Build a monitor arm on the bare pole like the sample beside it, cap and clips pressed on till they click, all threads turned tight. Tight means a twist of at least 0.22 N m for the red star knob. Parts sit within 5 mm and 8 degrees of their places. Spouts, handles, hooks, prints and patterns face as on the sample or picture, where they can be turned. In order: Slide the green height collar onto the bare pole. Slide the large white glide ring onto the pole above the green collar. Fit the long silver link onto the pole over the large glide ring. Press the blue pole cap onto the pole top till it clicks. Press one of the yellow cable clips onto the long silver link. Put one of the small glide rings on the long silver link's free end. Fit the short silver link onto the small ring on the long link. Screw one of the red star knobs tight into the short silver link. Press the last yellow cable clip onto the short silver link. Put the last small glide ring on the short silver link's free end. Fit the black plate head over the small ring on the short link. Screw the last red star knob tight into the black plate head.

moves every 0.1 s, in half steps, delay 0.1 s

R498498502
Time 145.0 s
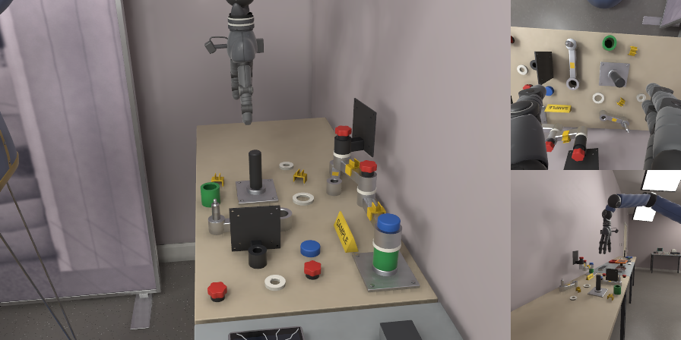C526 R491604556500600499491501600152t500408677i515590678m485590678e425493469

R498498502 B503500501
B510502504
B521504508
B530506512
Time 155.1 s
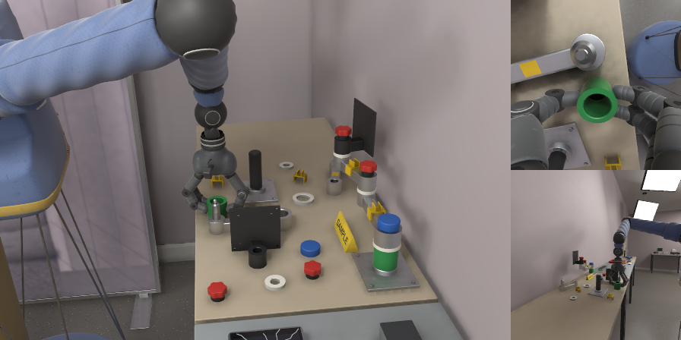C526 R471672545500600500402500520041t500468664i515531661m485531661e477533450

Rt500517488i500482494m500482494
Rt500517490i500483494m500483494
R498494502t500517492i500485495m500485495
R498480502t500516493
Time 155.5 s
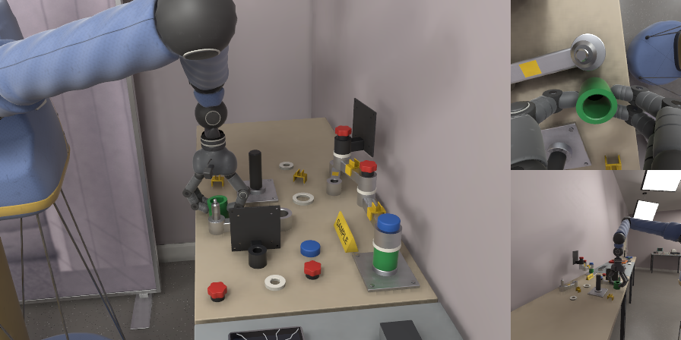C526 R471672545500600500402500520041t500466660i515529661m485529661e477533450

R498462502i500486495m500486495
R504436508t500515493
R510416518i500487495m500487495e478452498
R523408534500500502500t500514494e482446512
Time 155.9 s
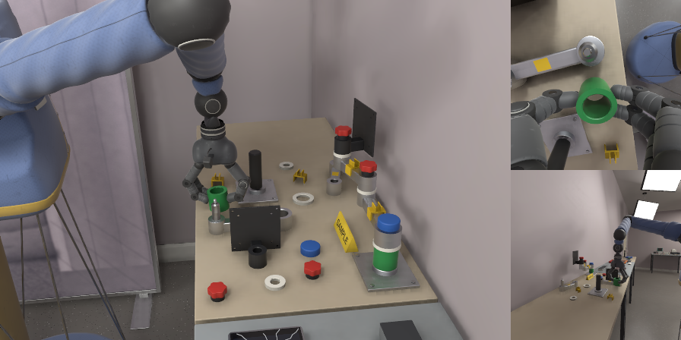C526 R473660546500600500402500520041t500466660i515529661m485529661e474526449

R533414547i500487496e490454524
R543422557500500504500e495458536
R549428563i500488496
R551428565500500502500
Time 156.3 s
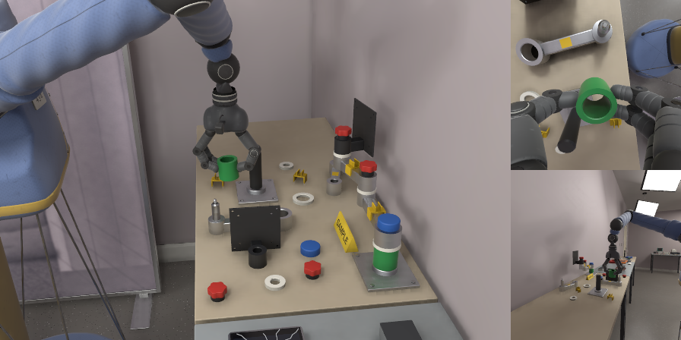C526 R481644557498600501402498520041t500466660i515529661m485529661e472516457

R547428565500500502500
R547430563500500504500
R545438561t500513495m500488496e501472550
R539458553e503480546
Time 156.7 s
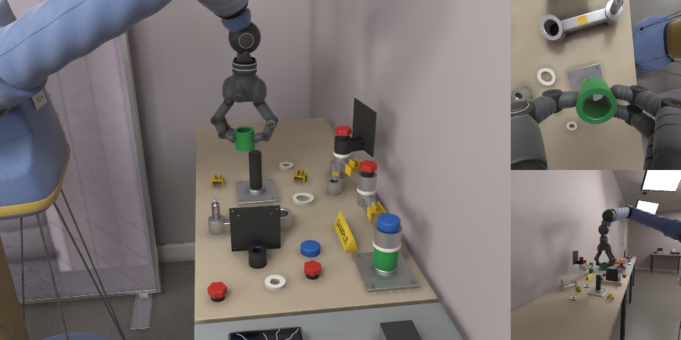C526 R492630570495600500402495520041t500466660i515529661m485529661e473509468

R531482544502500500500e509496538
R522514528t500516494i500486495m500486495
R512536516t500522490i500481492m500481492
R504538508t500525488i500479491m500479491
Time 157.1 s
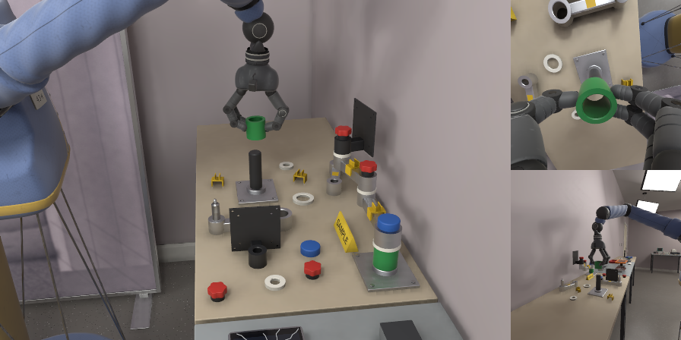C526 R497632576494600501402494520040t500466660i515529661m485529661e475510475

R498528504
R496512502t500521490i500482492m500481492
Rt500518492i500484493m500484493
Rt500516493i500485494m500485494
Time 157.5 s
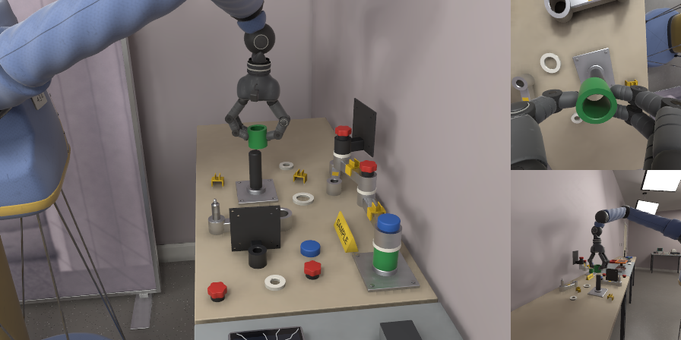C526 R498636577495600501402495520040t500466660i515529661m485529661e477513475

Rt500515494i500487495m500486495
R498498502t500514495m500487495
R494504502t500520492i500483493m500483493
R488512502500500502500t500524489i500480491m500480491
R486514502t500525488i500479490m500479490
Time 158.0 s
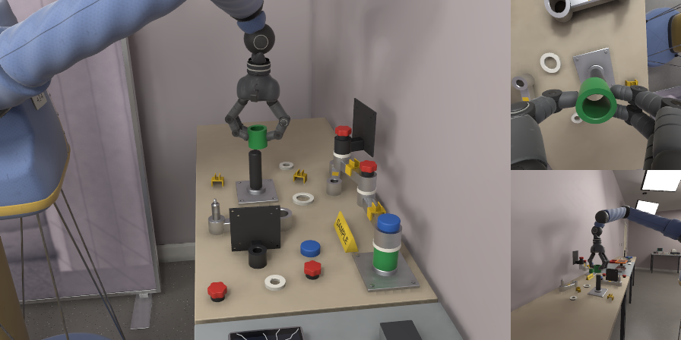C526 R497637577495600501402495520040t500466660i515529661m485529661e477514475

R488512502500500502500
R492506502t500521491i500482492m500482492
Rt500518492i500484493m500484493
Rt500516494i500485494m500485494
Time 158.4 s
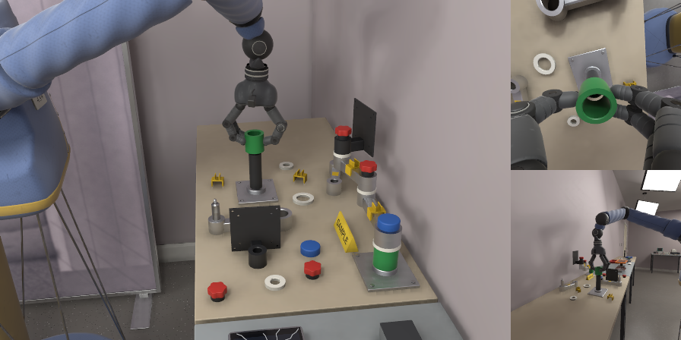C526 R495640577493600501402493520040t500466660i515529661m485529661e478515475

Rt500515494i500486494m500486494
R498498502t500521491i500482492m500482492
R498506502498500500500t500525488i500479490m500479490
R496518500
R496530502e510518506
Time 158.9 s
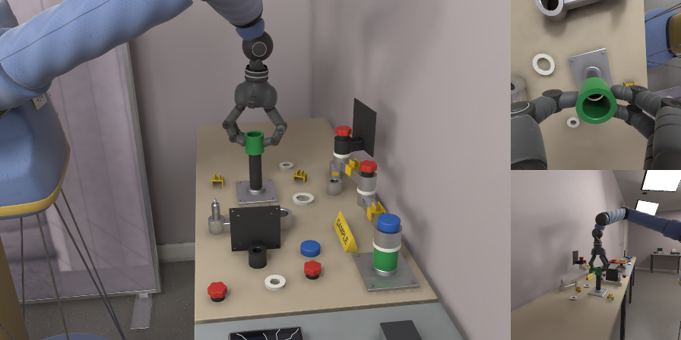C526 R495641577493600501402493520040t500466660i515529661m485529661e479516476

R498540502t500521491i500481492m500481492e512522506
R498548500t500518493i500484493m500484493e516530506
R498552500t500516494i500485494m500485494e518536506
R498556500t500515494i500486494m500486494e518538506
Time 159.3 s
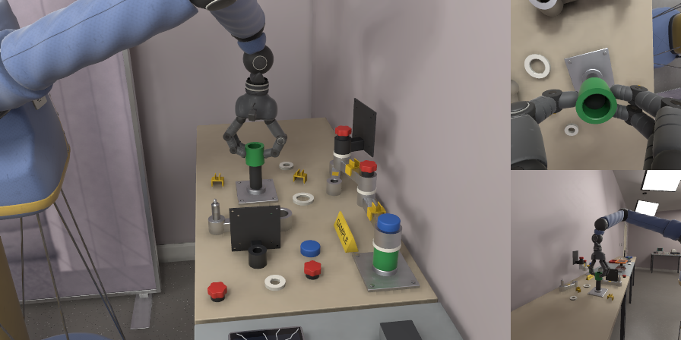C526 R495651577493600501402493520041t500466660i515529661m485529661e482521478

R496556500t500517493i500485493m500485493e518542506
R498554502t500524490i500480491m500480491e516540506
R496552502t500524489i500479490m500479490e516538506
R498540500e512530504
